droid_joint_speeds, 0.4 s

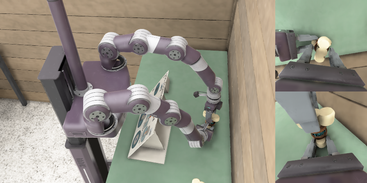R joints -11 89 31 38 113 46 24, 547 59 22, 37 75 -55, 89 -45 -1, 36. L joints -11 75 8 60 0 36 -18, 558 91 95, 1 0 -100, 49 87 0, 55. Torso joints 887. Base. Camera 339 -879 1287, -11 69 -72, 99 8 -8

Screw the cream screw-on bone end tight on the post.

[0.00, 0.00, 0.00, 0.00, 0.00, 0.00, 0.00, 1.00, 0.00, 0.01, -0.01, -0.01, -0.02, 0.02, -0.07, 0.42, 0.000, 0.000, 0.000, 0.000]
